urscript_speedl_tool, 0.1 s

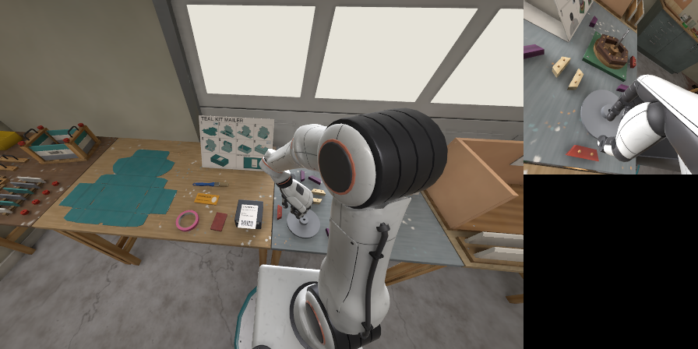R 142 710 413, -13 99 3, 94 13 -32, 21, tips 22 35 176, 22 92 178, 9 62 104, -15 57 94, -30 56 85. Base. Camera 799, 0 76 65, 100 0 0

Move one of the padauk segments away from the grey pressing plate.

speedl(in_tool([0.005, -0.146, 0.081, 0.01, -0.05, -0.60]), a=5)
rq_move(220)
set_thumb([0.000, 0.000, 0.000])
set_index([0.001, -0.014, -0.001])
set_middle([0.000, 0.000, 0.000])
set_ring([0.000, 0.000, 0.000])
set_little([0.000, 0.000, 0.000])
set_base([0.000, 0.000, 0.00])
